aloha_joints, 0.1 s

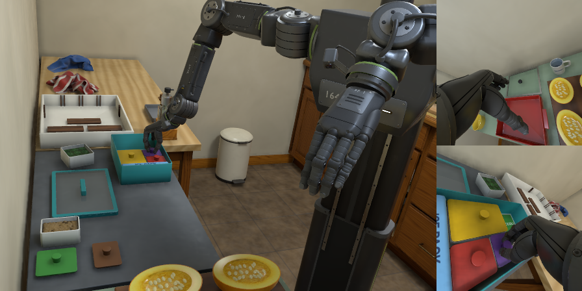R joints 76 107 -146 100 3 -39 149, 124 -630 921, 4 0 -100, 14 -99 1, 10, tips 14 26 104, 20 48 105, 5 50 105, -9 36 47, -18 35 43. L joints 120 37 -112 113 74 -69 80, 528 100 1275, 0 0 -100, -100 0 0, 81, tips 13 10 103, 18 -89 104, 3 -90 105, -11 -90 102, -24 -88 86. Torso joints 916. Base. Camera 1021 268 1511, -75 -53 -40, -61 78 12
[2.097, 0.642, -1.950, 1.965, 1.294, -1.199, 1.394, 1.00, 0.013, 0.010, 0.103, 0.018, -0.089, 0.104, 0.003, -0.090, 0.105, -0.011, -0.090, 0.102, -0.024, -0.088, 0.086, 1.332, 1.872, -2.552, 1.748, 0.045, -0.683, 2.597, 0.13, 0.014, 0.026, 0.104, 0.020, 0.048, 0.105, 0.005, 0.050, 0.105, -0.009, 0.036, 0.047, -0.018, 0.035, 0.043, 0.916, 0.000, 0.000, 0.000]

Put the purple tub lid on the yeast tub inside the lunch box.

[2.097, 0.641, -1.950, 1.964, 1.295, -1.200, 1.393, 1.00, 0.013, 0.010, 0.103, 0.018, -0.089, 0.104, 0.003, -0.090, 0.105, -0.011, -0.090, 0.102, -0.024, -0.088, 0.086, 1.331, 1.866, -2.556, 1.744, 0.045, -0.681, 2.602, 0.00, 0.014, 0.029, 0.104, 0.020, 0.046, 0.105, 0.005, 0.048, 0.104, -0.009, 0.036, 0.047, -0.018, 0.034, 0.043, 0.916, 0.000, 0.000, 0.000]
